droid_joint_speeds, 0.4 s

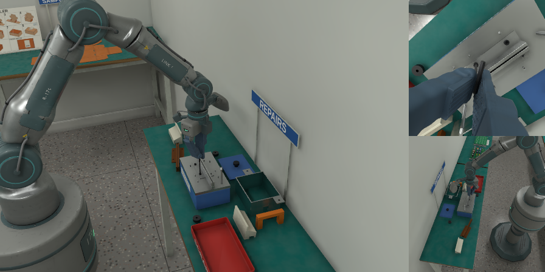R joints -17 30 106 0 45 62, 531 158 161, -2 0 -100, 70 71 -1, 3. Torso joints 195. Base. Camera 438 -901 898, 9 84 -53, 99 -13 -3

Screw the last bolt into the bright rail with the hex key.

[0.02, 0.00, -0.01, 0.03, -0.01, 2.18, 1.00, 0.000, 0.000, 0.000, 0.000]
